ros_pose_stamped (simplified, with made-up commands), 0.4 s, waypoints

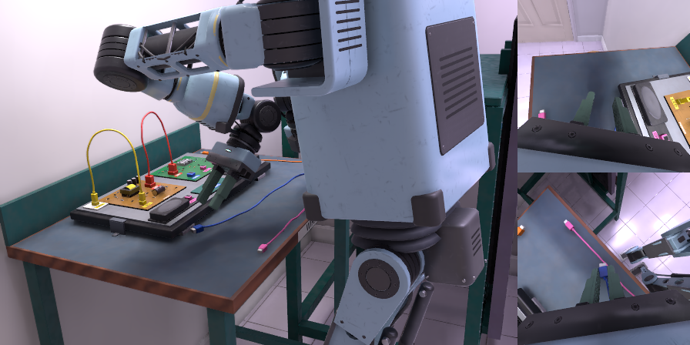R 213 -158 883, -11 -33 -94, -94 34 -1, 15. L 269 180 906, 15 68 -71, 97 -22 0, 34. Base. Camera -428 916 1307, 58 -75 -32, -80 -60 -4
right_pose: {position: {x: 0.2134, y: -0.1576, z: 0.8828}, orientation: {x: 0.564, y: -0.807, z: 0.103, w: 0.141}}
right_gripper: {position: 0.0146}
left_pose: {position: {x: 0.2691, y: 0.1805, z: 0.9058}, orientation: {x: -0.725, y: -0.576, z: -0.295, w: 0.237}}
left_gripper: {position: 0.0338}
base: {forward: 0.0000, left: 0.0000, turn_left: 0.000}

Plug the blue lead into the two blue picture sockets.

right_pose: {position: {x: 0.1643, y: -0.1667, z: 0.8835}, orientation: {x: 0.563, y: -0.807, z: 0.104, w: 0.142}}
right_gripper: {position: 0.0000}
left_pose: {position: {x: 0.2719, y: 0.1366, z: 0.8780}, orientation: {x: -0.715, y: -0.588, z: -0.292, w: 0.241}}
